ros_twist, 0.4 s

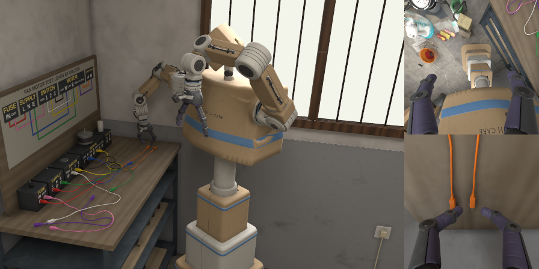R -67 -684 42, -26 -14 -96, 50 -87 -1, 32, tips 0 -24 146, 0 24 146. L 275 69 452, 0 0 -100, 0 -100 0, 126, tips 0 75 146, 0 -74 147. Base. Camera 1180 1051 981, -64 -66 -38, -72 69 3

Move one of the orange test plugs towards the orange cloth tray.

right_twist: {linear: {x: 0.000, y: 0.000, z: -0.062}, angular: {x: 0.00, y: 0.00, z: -0.01}}
right_gripper: {position: 0.018}
right_thumb: {thumb_x: 0.000, thumb_y: 0.018, thumb_z: 0.000}
right_index: {index_x: 0.000, index_y: -0.014, index_z: 0.000}
left_twist: {linear: {x: 0.000, y: 0.000, z: 0.000}, angular: {x: 0.00, y: 0.00, z: 0.00}}
left_gripper: {position: 0.126}
left_thumb: {thumb_x: 0.000, thumb_y: 0.000, thumb_z: 0.000}
left_index: {index_x: 0.000, index_y: 0.000, index_z: 0.000}
cmd_vel: {linear: {x: 0.000, y: 0.000}, angular: {z: 0.000}}
